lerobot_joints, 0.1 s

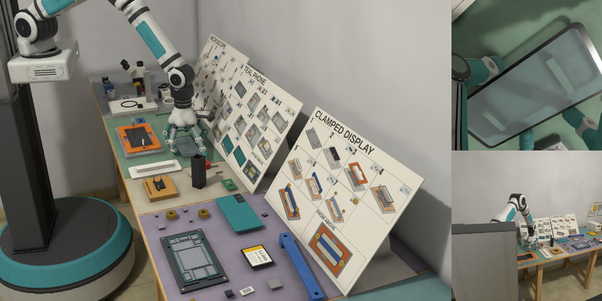R joints 34 54 88 0 38 135, 552 -326 16, 0 0 -100, -98 -19 0, 83, tips 0 -49 147, 111 -36 131, 29 40 147, -29 40 147, -108 -35 133. Torso joints 680. Base. Camera 463 -1791 747, 14 88 -46, 99 -16 -1
{"j1.pos": 33.6, "j2.pos": 54.0, "j3.pos": 88.0, "j4.pos": 0.1, "j5.pos": 37.9, "j6.pos": 135.1, "grip.pos": 52, "thumb_x.pos": 0.0, "thumb_y.pos": -49.4, "thumb_z.pos": 147.1, "index_x.pos": 110.9, "index_y.pos": -35.8, "index_z.pos": 130.9, "middle_x.pos": 29.2, "middle_y.pos": 40.0, "middle_z.pos": 146.8, "ring_x.pos": -29.2, "ring_y.pos": 39.9, "ring_z.pos": 146.8, "little_x.pos": -108.2, "little_y.pos": -35.1, "little_z.pos": 133.4, "t1.pos": 680.2, "forward.pos": 0.0, "left.pos": 0.0, "turn_left.pos": 0.0}

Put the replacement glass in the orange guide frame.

{"j1.pos": 33.6, "j2.pos": 53.0, "j3.pos": 88.4, "j4.pos": 0.1, "j5.pos": 38.4, "j6.pos": 135.1, "grip.pos": 51, "thumb_x.pos": 0.0, "thumb_y.pos": -48.3, "thumb_z.pos": 146.9, "index_x.pos": 109.4, "index_y.pos": -36.0, "index_z.pos": 132.4, "middle_x.pos": 29.2, "middle_y.pos": 39.3, "middle_z.pos": 146.7, "ring_x.pos": -29.2, "ring_y.pos": 39.2, "ring_z.pos": 146.7, "little_x.pos": -111.2, "little_y.pos": -36.1, "little_z.pos": 131.4, "t1.pos": 680.2, "forward.pos": 0.1, "left.pos": -0.2, "turn_left.pos": 0.0}
